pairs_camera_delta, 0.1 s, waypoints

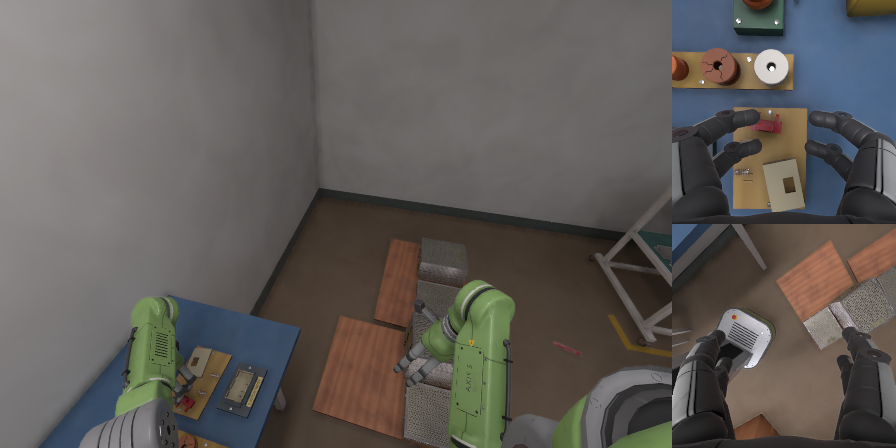R 209 313 662, -20 66 72, 74 -38 55, 126, tips 18 -74 147, 18 74 147, -18 74 147, -18 -74 147. L -445 447 725, -10 94 33, -97 -17 19, 48, tips 18 32 131, 18 -32 130, -18 -32 130, -18 32 131. Base. Camera 1682, 0 -76 -65

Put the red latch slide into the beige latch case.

R: position x=+1 y=+0 z=+1 rotation rx=+0.1 ry=+0.0 rz=+0.0 | L: position x=+7 y=+8 z=-1 rotation rx=+0.2 ry=+0.1 rz=-0.2 grip=-5 thumb thumb_x=+0 thumb_y=-3 thumb_z=+0 index index_x=+0 index_y=+4 index_z=+0 middle middle_x=+0 middle_y=+4 middle_z=+0 ring ring_x=+0 ring_y=-3 ring_z=+0 | base forward=+0 left=+0 turn_left=+0.0
